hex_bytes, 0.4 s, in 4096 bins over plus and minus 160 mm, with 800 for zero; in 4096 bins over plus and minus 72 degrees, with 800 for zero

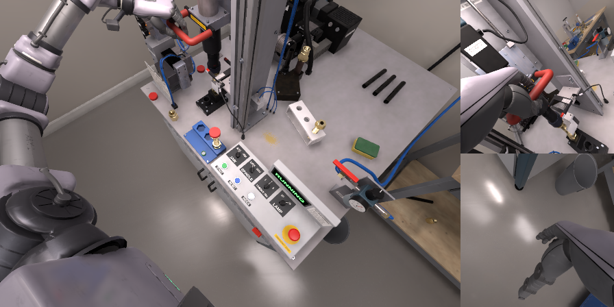R 221 1048 -435, -28 72 -64, 51 67 53, 96, tips 15 -12 123, 26 106 124, 5 106 125, -16 106 122, -40 102 103. L -154 405 549, 37 92 11, -92 38 -10, 0, tips 18 -50 120, 22 -61 123, 5 -38 119, -12 -47 60, -28 -40 51. Base. Head 40 68. Camera 1636, 0 93 37, 100 0 0

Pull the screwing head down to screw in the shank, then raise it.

800800800800800800000800800800800800800800800800800800800800800800800807812800800800FF3800800800800800800800800800800800800800800800800800800800800
